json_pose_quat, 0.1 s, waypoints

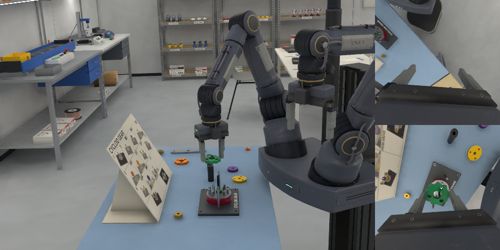R 384 -112 167, 0 0 -100, -100 -2 0, 61. L 311 351 382, 0 0 -100, -31 95 0, 110. Base. Camera 1034 1340 775, -35 -89 -29, -93 38 -5
{"right": {"position": [0.384, -0.112, 0.167], "rotation": [0.001, -0.713, 0.701, -0.003], "gripper": 0.061}, "left": {"position": [0.311, 0.351, 0.382], "rotation": [0.000, 0.157, -0.988, 0.001], "gripper": 0.110}, "base": [0.000, 0.000, 0.000]}

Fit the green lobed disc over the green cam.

{"right": {"position": [0.379, -0.084, 0.147], "rotation": [0.002, -0.724, 0.690, 0.000], "gripper": 0.057}, "left": {"position": [0.311, 0.350, 0.383], "rotation": [0.000, 0.152, -0.988, 0.000]}}
